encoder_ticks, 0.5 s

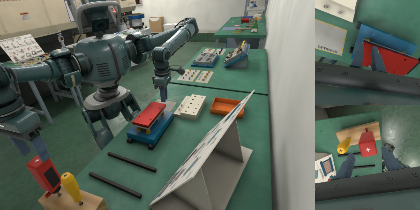R joints 121 59 -110 72 -77 102 -107, 493 -444 252, 0 1 -100, -88 -48 -1, 62. L joints 112 31 -107 112 -74 78 107, 397 88 145, 1 0 -100, 50 -86 1, 18. Torso joints 353. Base. Camera 963 -400 565, -67 53 -52, 65 75 -9
3429,2722,800,2870,1173,3207,831,62,3328,2399,829,3319,1206,2937,3260,18,353,0,0,2048

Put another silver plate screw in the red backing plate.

3428,2722,800,2869,1173,3207,830,62,3301,2599,749,3404,1112,2910,3153,20,353,0,0,2048
